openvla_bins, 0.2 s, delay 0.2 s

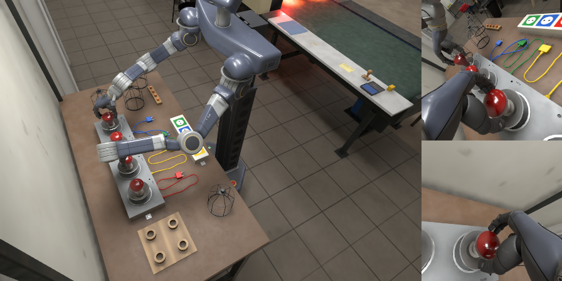R -521 -124 1307, -6 62 78, -100 -5 -4, 62, tips 15 8 125, 24 85 125, 6 85 126, -10 41 61, -21 40 55. L -381 82 1154, -6 62 78, 16 78 -61, 62, tips 15 -8 124, 24 -85 126, 6 -84 126, -10 -40 60, -22 -40 54. Base. Camera 1117, 6 -62 -78

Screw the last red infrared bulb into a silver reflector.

128 127 128 134 80 68 164 128 128 128 128 128 128 128 128 128 128 128 129 128 128 128 128 128 128 133 79 68 162 128 128 128 128 128 128 128 128 128 128 128 129 128 128 128 128 128 128
